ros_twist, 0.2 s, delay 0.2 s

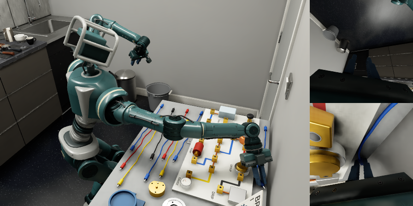R 377 -798 16, -14 -57 -81, 93 -35 8, 12. L 399 223 149, 0 58 -82, -100 1 0, 30. Base. Camera -347 -1155 844, 46 70 -54, 83 -55 -2

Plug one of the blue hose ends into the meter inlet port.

right_twist: {linear: {x: 0.002, y: 0.022, z: 0.089}, angular: {x: 0.06, y: -0.31, z: -0.16}}
right_gripper: {position: 0.000}
left_twist: {linear: {x: 0.005, y: -0.010, z: 0.003}, angular: {x: -0.13, y: -0.07, z: 0.08}}
left_gripper: {position: 0.030}
cmd_vel: {linear: {x: 0.000, y: 0.000}, angular: {z: 0.00}}
